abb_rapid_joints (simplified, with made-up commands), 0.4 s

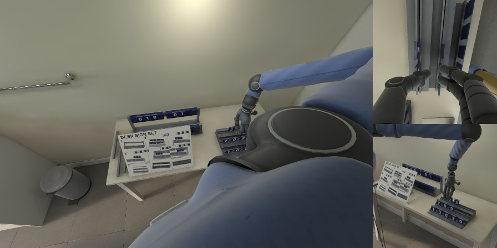R joints 71 101 -110 114 -56 -9 -50, 315 -709 142, -5 4 -100, -86 51 6, 16, tips 0 -20 176, 15 19 178, -15 18 178. Torso joints 883. Base. Head -41 52. Camera 109 -60 952, 47 -40 -79, -65 -76 0
MoveAbsJ [71.3,100.7,-109.6,113.8,-56.0,-9.0,-49.9], v10, fine, tool0;
g_MoveTo 16.1;
Set_thumb [0.0,-20.1,176.4];
Set_index [15.2,18.7,177.7];
Set_middle [-15.2,18.4,178.0];
Set_torso [883.3];
Set_base [0.0,0.0,0.0];
Set_head [-40.9,51.9];

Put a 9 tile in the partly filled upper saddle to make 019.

MoveAbsJ [71.7,103.3,-115.4,111.2,-50.4,-8.5,-55.8], v200, fine, tool0;
g_MoveTo 16.8;
Set_thumb [0.0,-20.1,176.5];
Set_index [15.2,18.8,177.7];
Set_middle [-15.2,18.5,177.9];
Set_head [-40.7,51.9];
